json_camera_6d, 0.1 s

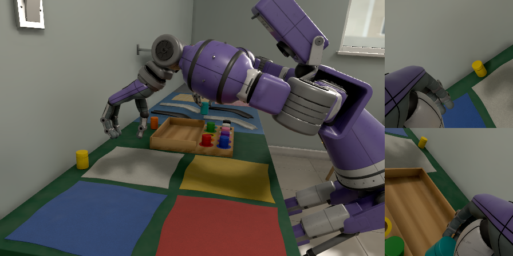R 54 -107 1224, -7 95 29, -94 4 -34, 27, tips 15 25 124, 21 67 125, 4 67 125, -12 62 122. L -156 10 692, -6 95 30, 99 10 -12, 39, tips 15 -20 124, 21 -74 125, 4 -74 125, -12 -75 122. Base. Camera 385, 6 -95 -29
{"right": {"position": [0.054, -0.107, 1.224], "rotation": [0.332, 0.299, -0.895, -0.941, 0.039, -0.336], "gripper": 0.027, "thumb": [0.015, 0.025, 0.124], "index": [0.021, 0.067, 0.125], "middle": [0.004, 0.067, 0.125], "ring": [-0.012, 0.062, 0.122]}, "left": {"position": [-0.156, 0.010, 0.692], "rotation": [0.143, -0.285, 0.948, 0.988, 0.097, -0.120], "gripper": 0.039, "thumb": [0.015, -0.020, 0.124], "index": [0.021, -0.074, 0.125], "middle": [0.004, -0.074, 0.125], "ring": [-0.012, -0.075, 0.122]}, "base": [0.000, 0.000, 0.000]}

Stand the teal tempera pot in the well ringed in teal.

{"right": {"position": [0.084, -0.094, 1.225], "rotation": [0.335, 0.293, -0.895, -0.941, 0.047, -0.337], "gripper": 0.012, "thumb": [0.017, 0.037, 0.121], "index": [0.021, 0.058, 0.124], "middle": [0.004, 0.064, 0.124], "ring": [-0.012, 0.062, 0.122]}, "left": {"position": [-0.156, 0.010, 0.692], "rotation": [0.143, -0.284, 0.948, 0.988, 0.097, -0.120], "gripper": 0.040, "thumb": [0.016, -0.019, 0.124], "index": [0.021, -0.074, 0.125], "middle": [0.004, -0.073, 0.125], "ring": [-0.012, -0.075, 0.122]}, "base": [0.000, 0.000, 0.000]}
